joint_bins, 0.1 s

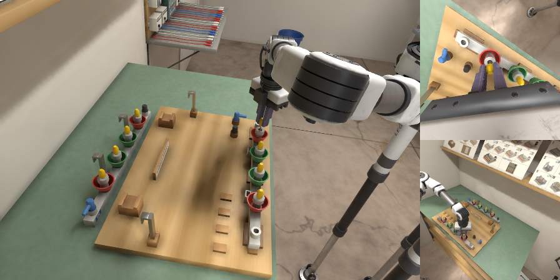R joints -45 108 94 138 80 75 45, 539 -128 128, 0 0 -100, -70 71 0, 15. Torso joints 652. Base. Camera 638 628 652, 5 -77 -64, -99 -14 9

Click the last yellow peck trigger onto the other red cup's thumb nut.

129 128 129 128 129 128 128 18 128 128 128 128
